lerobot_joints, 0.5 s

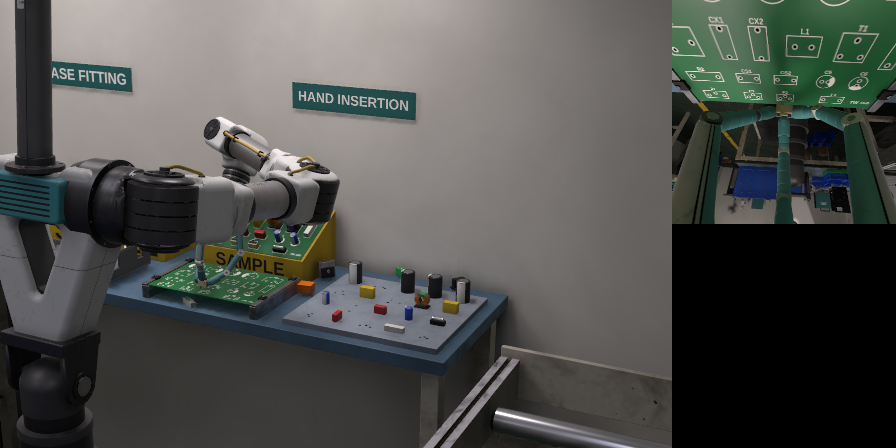R joints 86 11 -78 76 110 -109 -171, 510 47 864, -56 4 -83, -40 -88 23, 10, tips 0 -17 199, 13 9 199, -1 1 194. Torso joints 277. Base. Camera -1131 -1103 1604, 85 43 -30, 46 -89 0
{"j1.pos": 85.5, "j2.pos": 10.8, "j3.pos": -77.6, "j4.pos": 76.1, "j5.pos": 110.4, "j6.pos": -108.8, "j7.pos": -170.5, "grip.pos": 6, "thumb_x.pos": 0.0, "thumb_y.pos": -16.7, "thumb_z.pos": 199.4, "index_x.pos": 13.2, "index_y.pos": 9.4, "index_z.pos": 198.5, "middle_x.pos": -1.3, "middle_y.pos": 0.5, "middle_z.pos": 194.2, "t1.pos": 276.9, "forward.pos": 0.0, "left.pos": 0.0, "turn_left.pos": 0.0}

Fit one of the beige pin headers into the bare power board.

{"j1.pos": 81.7, "j2.pos": 9.1, "j3.pos": -72.9, "j4.pos": 74.8, "j5.pos": 105.2, "j6.pos": -112.8, "j7.pos": -172.0, "grip.pos": 0, "thumb_x.pos": 0.0, "thumb_y.pos": -3.7, "thumb_z.pos": 194.4, "index_x.pos": 2.2, "index_y.pos": -7.6, "index_z.pos": 191.5, "middle_x.pos": -0.8, "middle_y.pos": 0.1, "middle_z.pos": 194.0, "t1.pos": 277.5, "forward.pos": 0.1, "left.pos": 0.0, "turn_left.pos": 0.0}
